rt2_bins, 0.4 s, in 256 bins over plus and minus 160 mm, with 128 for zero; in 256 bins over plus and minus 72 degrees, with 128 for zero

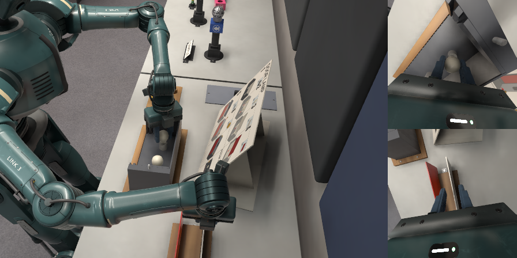R 590 -302 159, -1 35 -94, 100 1 0, 30. L 428 58 65, 0 0 -100, 85 53 0, 33. Base. Camera 573 -832 927, -4 74 -67, 99 10 5

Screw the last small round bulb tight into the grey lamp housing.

0 128 128 128 128 128 128 186 128 128 128 128 128 128 154 128 128 128
